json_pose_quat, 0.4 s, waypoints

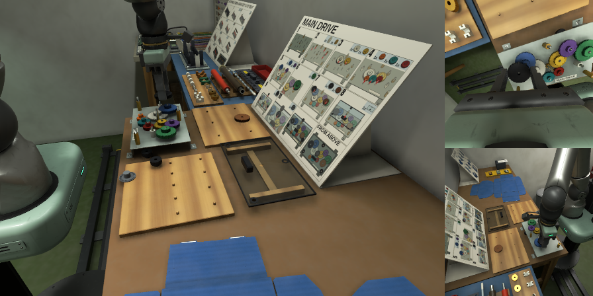R 377 229 90, 4 -1 -100, -22 -98 0, 48. Base. Camera 363 -534 362, 19 83 -53, 97 -24 -2
{"arm": {"position": [0.377, 0.229, 0.090], "rotation": [0.000, 0.994, -0.111, 0.019], "gripper": 0.048}, "base": [0.000, 0.000, 0.000]}

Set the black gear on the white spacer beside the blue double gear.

{"arm": {"position": [0.365, 0.238, 0.085], "rotation": [-0.003, 0.991, -0.131, 0.002], "gripper": 0.043}}
